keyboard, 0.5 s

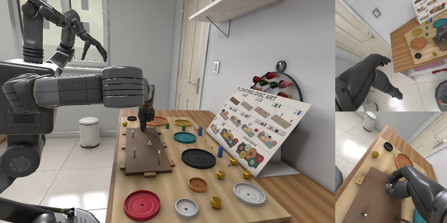R -98 329 827, 1 100 -1, -5 1 100, 9, tips 15 34 124, 24 59 125, 7 58 126, -10 43 56, -22 42 51. L -413 24 1062, 0 100 0, -89 0 -46, 96, tips 15 12 123, 21 -106 124, 4 -106 125, -13 -107 122, -28 -104 102. Base. Camera 372, 2 27 96, 100 -7 0

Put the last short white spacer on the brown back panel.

R> z3 thumb 0 -12 3 index 1 6 2 middle 0 8 3
